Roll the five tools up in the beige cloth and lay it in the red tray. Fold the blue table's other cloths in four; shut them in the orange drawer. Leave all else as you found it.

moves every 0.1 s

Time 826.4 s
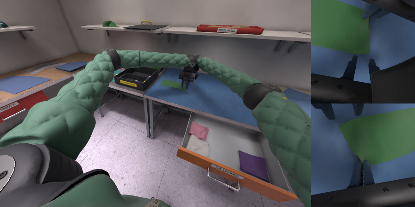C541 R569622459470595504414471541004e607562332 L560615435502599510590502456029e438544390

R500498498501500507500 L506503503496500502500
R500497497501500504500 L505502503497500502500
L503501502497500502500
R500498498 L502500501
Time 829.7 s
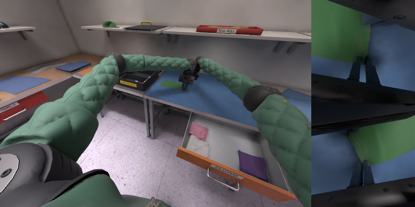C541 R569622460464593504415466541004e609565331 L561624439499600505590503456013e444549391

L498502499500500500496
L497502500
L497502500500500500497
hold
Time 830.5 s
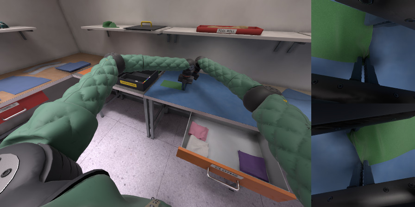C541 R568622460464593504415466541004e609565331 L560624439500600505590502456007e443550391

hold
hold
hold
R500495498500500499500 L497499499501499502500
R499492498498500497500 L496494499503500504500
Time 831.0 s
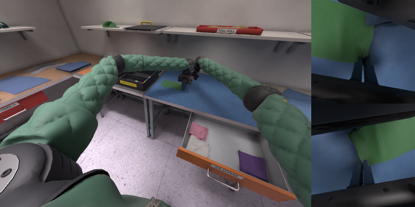C541 R568622459465593504415466541004e608565331 L559624439499600505590503456006e443549391

R498488497497500496500 L496487498506500506500
R497485496496499495500 L497482498507500506495
R499485496496499495500 L497481498507500506500e512487499
R498486496496499495500 L497483498506501506500
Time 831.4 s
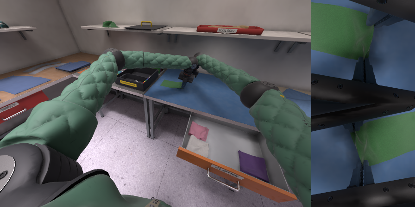C541 R568617459471596499413474542004e604560333 L558618439491599514589514457002e444543390

R499490496497500496500 L498486498505500505500
R499492497498500497500 L499490499503500503500
R500496497 L500494499502500502500
hold
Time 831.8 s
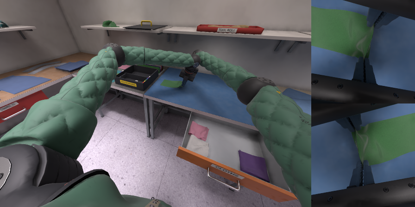C541 R567614459475597495412479543004e600557334 L557614439486597519588521457002e445539390

hold
hold
R494491494e485497506 L493491495
R487484490 L486483491501500499500
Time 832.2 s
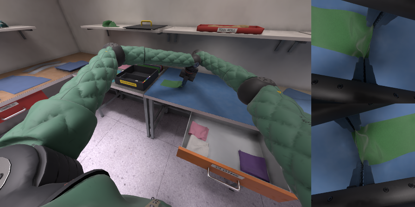C541 R566613458475597495412479543004e601556334 L556613438486597519588521457002e444538390

R480474486 L480473486502501499500
R476470483 L476468483502501499500
R476466482499500500500 L476466482501500499500e475488496
R478466481498500499500 L477465482499500498500e475487495
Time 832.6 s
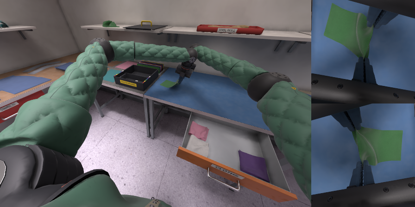C541 R557602452476597496412480543004e607551332 L547601433489597522588520457002e431532388

R480465481498500498500 L480464481498500498500
R481464480499500497500 L482463481498500498500
R483463479498500497500e494482500 L483464479498500497500
R485462478498500497500e493480502 L484462478498499497500
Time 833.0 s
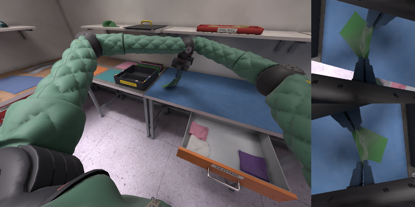C541 R549587444480598494411484543004e610542330 L539586425493598520589516456002e419526385

R487462475498499497500e497482499 L487462476498499497500
R491464473498499497500e500484498 L492463474498499497500
R495465472498499497500 L495466472498499497500
R498467471498499497500 L498466471498500497500
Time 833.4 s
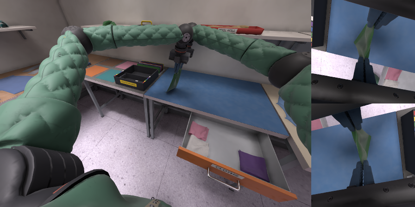C541 R544572434485598491410490543004e614533328 L534571414497598517590510457002e412521382

R506474470498500498500 L505475470498500498500e500492498
R513482468498500498500 L513482468499500498500
R522490466 L522489466
R527495465e531502483 L527495465500500499500
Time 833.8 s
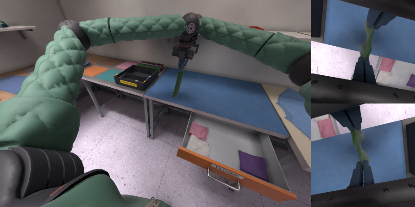C541 R549564421488599489410494542004e625529322 L539563402500599516590507457002e414516382

R530497465499500500500e532503481 L529498465
R530498465499500499500e531504480 L528498465
R529498465e530505479 L528498465500500499500
R529498464e531505477 L529498464
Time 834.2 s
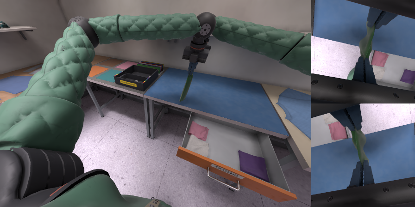C541 R561564407489599489410495543004e640528311 L551563388501599516590506457002e424513383

R530498464499500500500e530506476 L530498464500500499500
R530499464e528508477 L530498465
R530499465499500499500e528507474 L529499465499500499500
R530498465e527506473 L529498464
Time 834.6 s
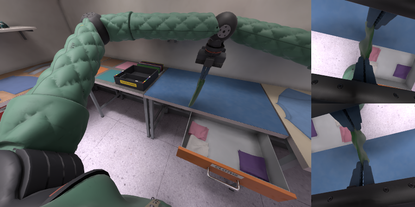C541 R573564393489599488410495543004e653529299 L563563373502599516590505457002e438510384

R529498465e526505472 L529498465500500499500
R530499465 L530498466
R531500467499500499500 L531499468500500499500
R532501469 L531501469e539500498
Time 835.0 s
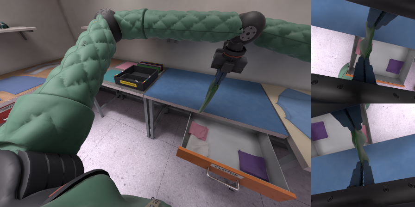C541 R586564379490599488410496543004e665531285 L576563359503599516590504457002e453508384

R533501470499500499500 L532501470499500498500e540499496
R533500470 L533501470
R533501470499500499500e519506469 L533501470
R532501471e517504469 L532501471500500499500
